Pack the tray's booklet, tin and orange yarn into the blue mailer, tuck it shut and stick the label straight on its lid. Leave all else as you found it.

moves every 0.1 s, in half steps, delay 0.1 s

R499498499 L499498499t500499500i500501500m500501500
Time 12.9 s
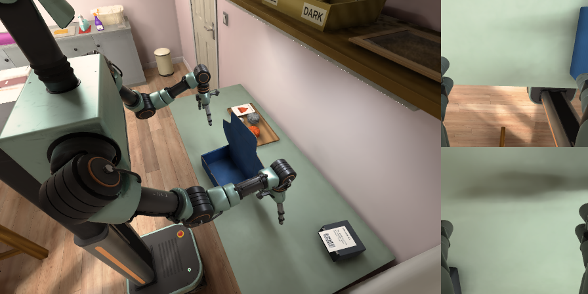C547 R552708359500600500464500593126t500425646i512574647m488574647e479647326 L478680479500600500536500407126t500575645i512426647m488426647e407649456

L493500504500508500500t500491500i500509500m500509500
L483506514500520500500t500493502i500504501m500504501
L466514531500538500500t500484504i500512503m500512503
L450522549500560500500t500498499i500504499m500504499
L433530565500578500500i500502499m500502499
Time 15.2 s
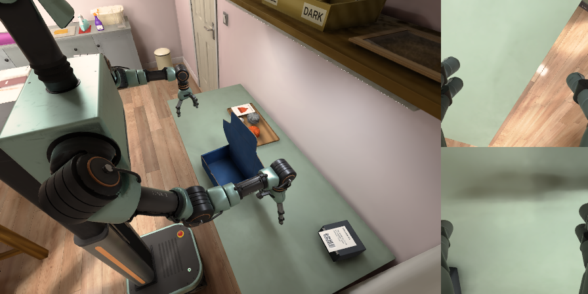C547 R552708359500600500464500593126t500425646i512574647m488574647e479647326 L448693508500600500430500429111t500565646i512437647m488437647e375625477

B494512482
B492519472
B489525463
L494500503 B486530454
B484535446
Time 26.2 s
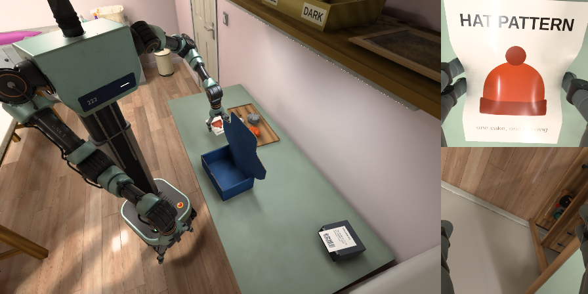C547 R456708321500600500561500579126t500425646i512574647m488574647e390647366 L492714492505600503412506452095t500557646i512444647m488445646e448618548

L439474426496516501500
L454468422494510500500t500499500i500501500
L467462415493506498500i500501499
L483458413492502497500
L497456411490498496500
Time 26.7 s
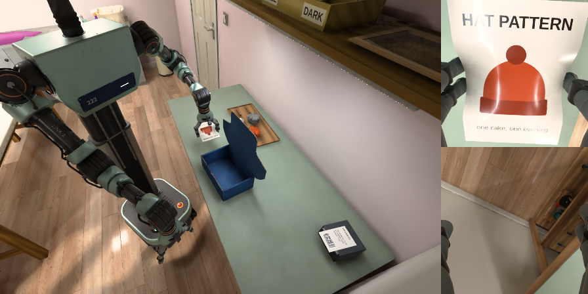C547 R456708321500600500561500579126t500425646i512574647m488574647e390647366 L478707472506600498407505465096t500557645i512444647m488445646e432637539

L510460410489494497500
L518466410489492500500
L528472414489492500500
L534476414490492498500
L539482414492492500500
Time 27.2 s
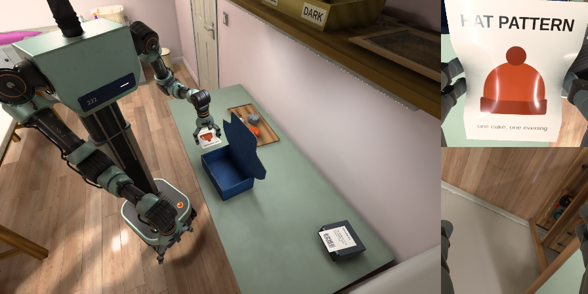C547 R456708321500600500561500579126t500425646i512574647m488574647e390647366 L482697448508599488409502460096t500557645i512444646m488445646e425656512

L542486414493492501500
L546494419496494501500
L552502422499496501500
L558516427501498501500
L559530434504500501500
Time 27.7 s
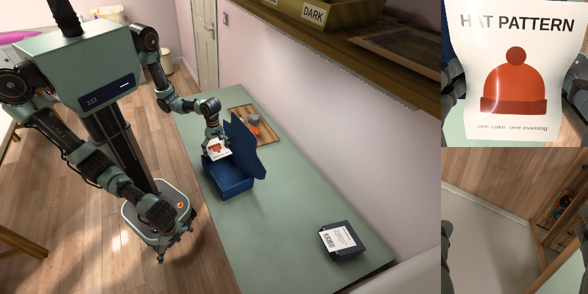C547 R456708321500600500561500579126t500425646i512574647m488574647e390647366 L494695425507598484411499454096t500557645i512444646m488445646e431662482

L546546453506500500500
L527558474504500499500
L511568489
L501572499
L497568503
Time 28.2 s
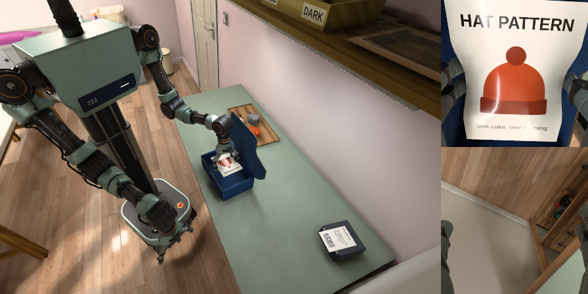C547 R456708321500600500561500579126t500425646i512574647m488574647e390647366 L505709413506599488411500454096t500557645i512444646m488445646e438659469

L497564503
L499550501
L499536501
L499526501
L499522501t500499500m500501500
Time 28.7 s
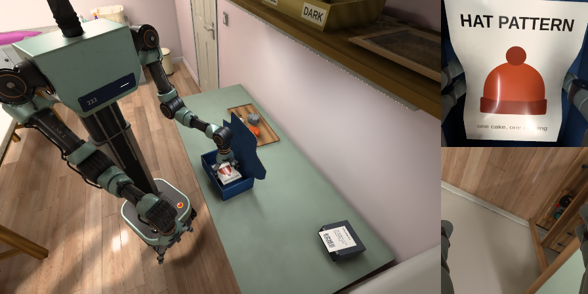C547 R456708321500600500561500579126t500425646i512574647m488574647e390647366 L505725414506599488411500454096t500557645i512444646m488445646e438659469

L499512501m500501500
Lt500501500i500499500m500499500
Lt500502500i500498500m500498500
Lt500504500i500496500m500496500
Lt500504500i500495500m500496500
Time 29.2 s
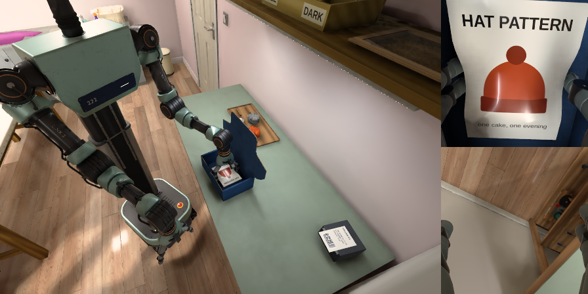C547 R456708321500600500561500579126t500425646i512574647m488574647e390647366 L505728414506599488411500454099t500559645i512443646m488443646e438659469

Lt500505500i500494500m500493500
Li500497500m500495500
Lt500501500m500498500
hold
hold
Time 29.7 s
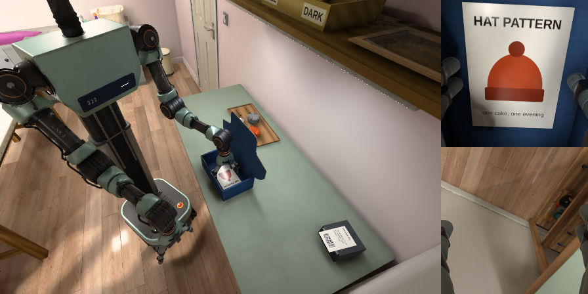C547 R456708321500600500561500579126t500425646i512574647m488574647e390647366 L505728414506599488411500454110t500564645i512437646m488437646e438659469

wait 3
L500500500
hold
L500498500
hold
hold
L499480501
L499456501
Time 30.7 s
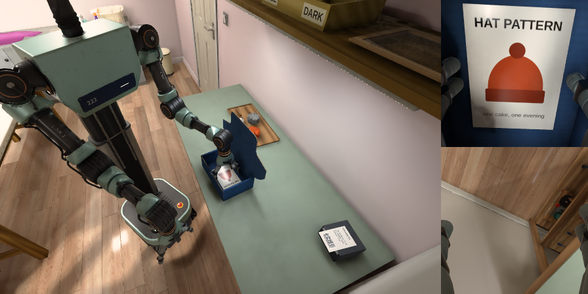C547 R456708321500600500561500579126t500425646i512574647m488574647e390647366 L505728414506599488411500454110t500564645i512437646m488437646e438659469

L499430501
L497414503
L497404503
L490408507499500501500t500494500i500505500m500505500
L466424531493496498500t500487500i500513500m500513500
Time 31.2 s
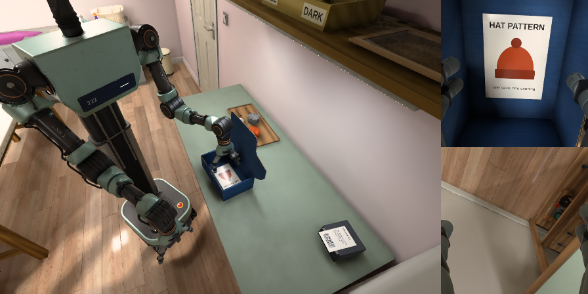C547 R456708321500600500561500579126t500425646i512574647m488574647e390647366 L505707414507599487411500454110t500564645i512437646m488437646e438660469

L437446558489490497500i500513500m500513500
L422474581490488498500t500492500i500513500m500513500
L424496594496490501500t500496500i500512500m500512500
L431514601501494504500t500496500i500506500m500506500
L439522601506498503500t500494500i500505500m500505500
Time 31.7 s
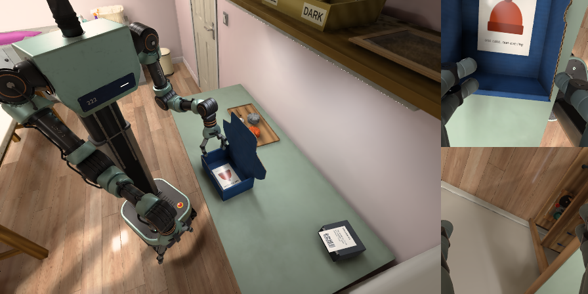C547 R455708321500600500561500579126t500425646i512574647m488574647e390647366 L489698432509598482415498447078t500551645i512455646m488456646e426662490

L449528605508500503500t500492500
L457530608513500504500t500501500i500504500m500504500
L473532610515502504500t500501500i500501500m500501500
L487534613515504504500t500499500i500501500m500501500
L504534613515502504500t500494500i500502500m500502500
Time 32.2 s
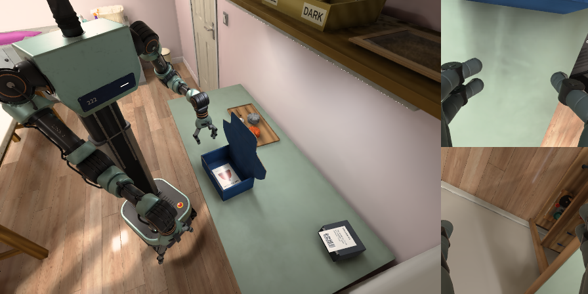C547 R456708321500600500561500579126t500425646i512574647m488574647e390647365 L478707461506600492415501448071t500547645i512459646m488459646e424649525

L520532612517498503500t500499500i500500501m500500501
L537528607515492504500t500497500i500502500m500502500
L551522601514484506500i500499500m500499500
L568516596511472503500
L579510587508462503500
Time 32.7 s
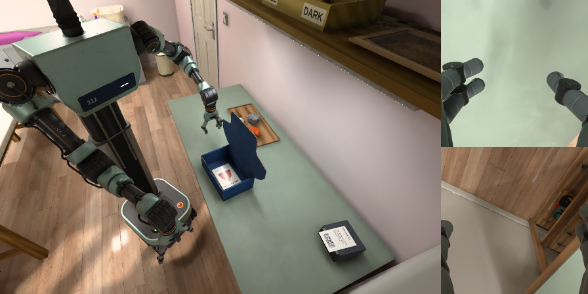C547 R456708321500600500561500579126t500425646i512574647m488574647e390647365 L487715491501600506419504441065t500543645i512460646m488460646e441626545

L586504580504452501500
L594498576501446499500
L596492574499440496500
L595488569496436496500
L592486566493434496500
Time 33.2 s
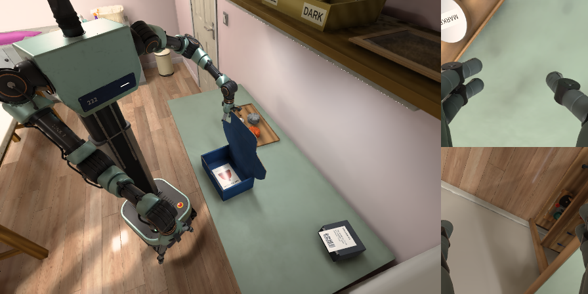C547 R456708321500600500561500579126t500425646i512574647m488574647e390647366 L512715512497600507456505410066t500542645i512459646m488459646e455616545

L583484559492438494500
L562486546493452493500
L538490530496470493500
L517494514499484496500
L501496504
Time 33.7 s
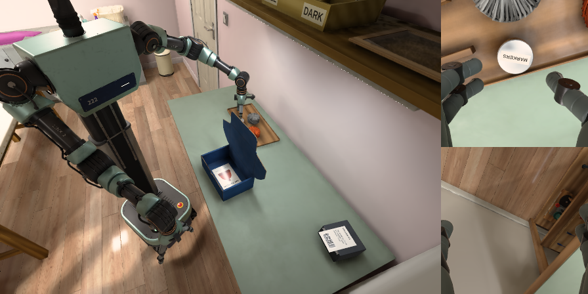C547 R456708321500600500561500579126t500425646i512574647m488574647e390647366 L530713524500600500499500400066t500542645i512459646m488459646e461617541

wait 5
L496496499
hold
hold
hold
L497512500
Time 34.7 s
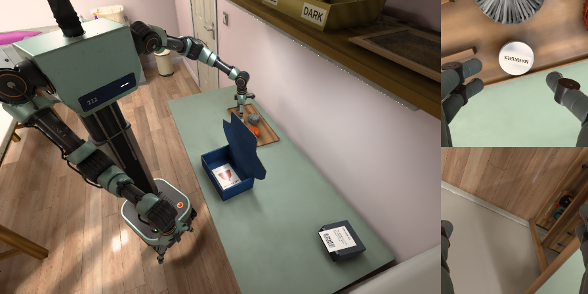C547 R456708321500600500561500579126t500425646i512574647m488574647e390647365 L530713524500600500500500400066t500542645i512459646m488459646e461617541

L497530500
L499540499
L499540499
L497536497
L496532499
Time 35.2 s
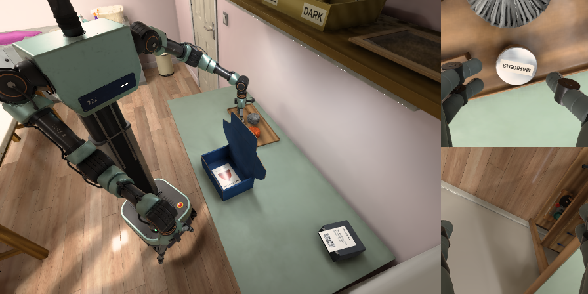C547 R456708321500600500561500579126t500425646i512574647m488574647e390647366 L530721524500600500500500400066t500542645i512459646m488459646e459626536

L497528500
L499522501
L499512499
hold
hold
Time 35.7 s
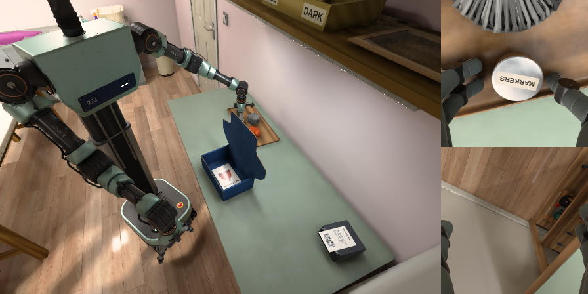C547 R456708321500600500561500579126t500425646i512574647m488574647e390647366 L530728524500600500500500400066t500542645i512459646m488459646e459632531

Lt500496500i500504500m500504500
Lt500488500i500512500m500512500
Lt500488500i500512500m500512500
Lt500488500i500512500m500512500
Lt500498500i500501500m500501500
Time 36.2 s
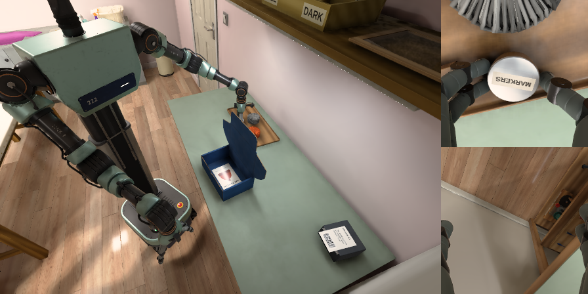C547 R456708321500600500561500579126t500425646i512574647m488574647e390647366 L530728524500600500500500400047t500533646i512468647m488468647e459632531

Lt500495498i500503499m500503499
Lt500490497i500506498m500506498
Lt500489497i500507498m500508498
L497496500t500489498i500509499m500509499
L497488500
L497476500
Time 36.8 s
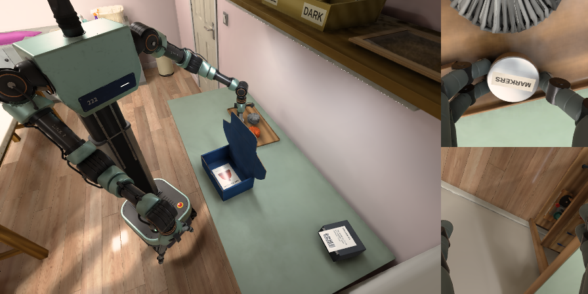C547 R456708321500600500561500579126t500425646i512574647m488574647e390647366 L530728524500600500500500400045t500531645i512469646m488469646e459632531

L497468500
L496462501
L497448500
L497436500
L497442500
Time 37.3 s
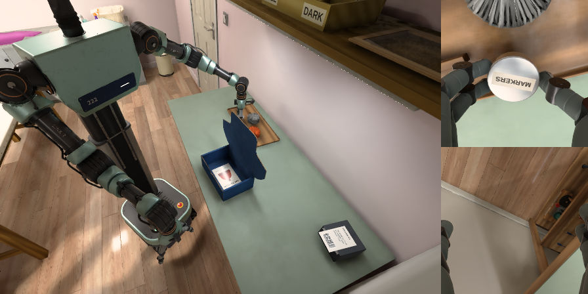C547 R456708321500600500561500579126t500425646i512574647m488574647e390647366 L530719524500600500500500400045t500532645i512469647m488469647e459625537

L497456500
L496476499
hold
hold
hold
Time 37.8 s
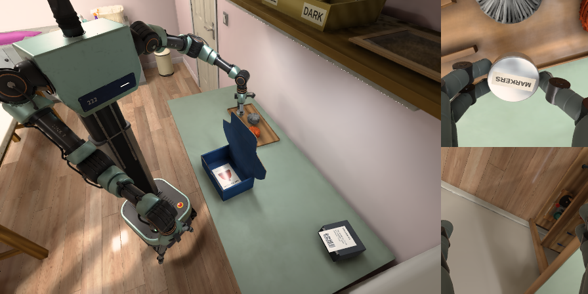C547 R456708321500600500561500579126t500425646i512574647m488574647e390647365 L530711523500600500500500400045t500532645i512469647m488469647e461614542

L487484487503506503500
L476470470508514506500
L461454446514524509500
L447444426517530509500
L433444414515534507500
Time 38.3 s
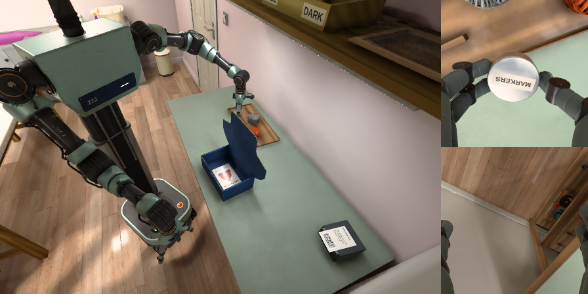C547 R456708321500600500561500579126t500425646i512574647m488574647e390647365 L524704515496600508487507401045t500532645i512469647m488469647e463610543

L425450408511534506500
L421458410508530503500
L419462411503528500500
L416464411497524497500
L414466408494522497500
